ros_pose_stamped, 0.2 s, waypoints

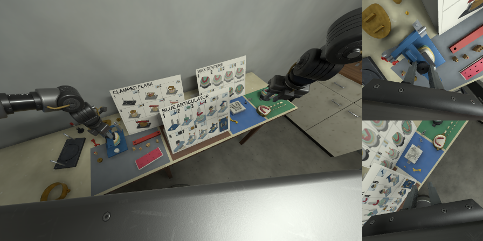R 464 -435 342, 32 -14 -94, -40 -91 0, 26. L 475 376 112, 0 0 -100, -50 -87 0, 29. Base. Camera 121 -7 724, 56 -5 -83, -9 -100 0
right_pose: {position: {x: 0.4641, y: -0.4345, z: 0.3419}, orientation: {x: 0.963, y: -0.203, z: 0.173, w: 0.034}}
right_gripper: {position: 0.0263}
left_pose: {position: {x: 0.4747, y: 0.3764, z: 0.1122}, orientation: {x: -0.966, y: 0.257, z: 0.000, w: 0.001}}
left_gripper: {position: 0.0290}
base: {forward: 0.0000, left: 0.0000, turn_left: 0.000}

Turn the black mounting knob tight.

right_pose: {position: {x: 0.4642, y: -0.4345, z: 0.3420}, orientation: {x: 0.964, y: -0.204, z: 0.168, w: 0.032}}
left_pose: {position: {x: 0.4752, y: 0.3769, z: 0.1121}, orientation: {x: -0.966, y: 0.259, z: 0.000, w: 0.000}}
left_gripper: {position: 0.0360}
base: {forward: 0.0001, left: 0.0000, turn_left: 0.000}
